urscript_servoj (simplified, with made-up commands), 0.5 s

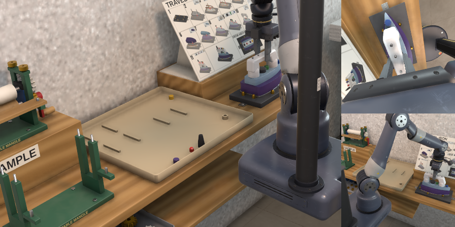R joints 37 32 83 0 65 49, 426 -279 140, 0 -1 -100, -100 -6 0, 30. Torso joints 512. Base. Camera -758 1189 850, 68 -59 -44, -68 -73 -8
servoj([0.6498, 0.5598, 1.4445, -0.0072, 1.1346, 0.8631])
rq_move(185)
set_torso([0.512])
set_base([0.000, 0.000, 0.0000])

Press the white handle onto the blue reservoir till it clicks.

servoj([0.6537, 0.5701, 1.4573, -0.0002, 1.1154, 0.8474])
rq_move(214)
set_torso([0.511])
set_base([0.000, 0.000, -0.0001])
